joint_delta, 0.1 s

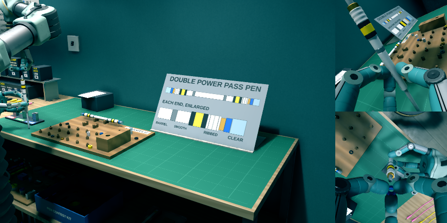R joints 107 -10 -84 68 -118 123 118, 461 141 238, 0 0 -100, -16 99 0, 8, tips 0 -12 131, 10 6 131, -11 6 131. L joints 54 69 -87 120 -116 -22 -81, 466 149 110, 54 -84 -1, -84 -54 1, 5, tips 0 16 147, 6 -5 144, -5 -6 143. Torso joints 290. Base. Camera -281 -974 446, 82 50 -29, 52 -85 0

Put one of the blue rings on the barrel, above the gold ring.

R493502498504497495504492t500507495i491494493m508494494 L499499498498499502500495t502478488i487513490m508512493 B500500500
